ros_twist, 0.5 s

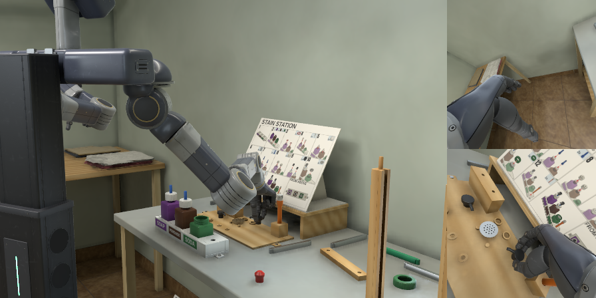R 561 -311 55, 0 0 -100, 100 -1 0, 22, tips 15 27 124, 24 63 125, 6 63 125, -10 40 66, -21 39 59. L 543 457 328, 0 0 -100, -100 0 0, 96, tips 15 12 123, 21 -106 124, 4 -106 125, -13 -107 122, -28 -104 102. Base. Camera -936 -930 564, 88 44 -17, 45 -89 0

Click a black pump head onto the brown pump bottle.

right_twist: {linear: {x: -0.099, y: 0.120, z: 0.126}, angular: {x: 0.01, y: 0.00, z: 0.66}}
right_gripper: {position: 0.006}
right_thumb: {thumb_x: 0.000, thumb_y: 0.008, thumb_z: -0.001}
right_index: {index_x: -0.001, index_y: -0.003, index_z: 0.000}
right_middle: {middle_x: 0.001, middle_y: -0.004, middle_z: -0.001}
right_ring: {ring_x: 0.000, ring_y: 0.000, ring_z: -0.005}
right_little: {little_x: 0.002, little_y: 0.000, little_z: -0.006}
left_twist: {linear: {x: 0.000, y: 0.000, z: 0.000}, angular: {x: 0.00, y: 0.00, z: 0.00}}
left_gripper: {position: 0.096}
left_thumb: {thumb_x: 0.000, thumb_y: 0.000, thumb_z: 0.000}
left_index: {index_x: 0.000, index_y: 0.000, index_z: 0.000}
left_middle: {middle_x: 0.000, middle_y: 0.000, middle_z: 0.000}
left_ring: {ring_x: 0.000, ring_y: 0.000, ring_z: 0.000}
left_little: {little_x: 0.000, little_y: 0.000, little_z: 0.000}
cmd_vel: {linear: {x: 0.000, y: 0.000}, angular: {z: 0.000}}
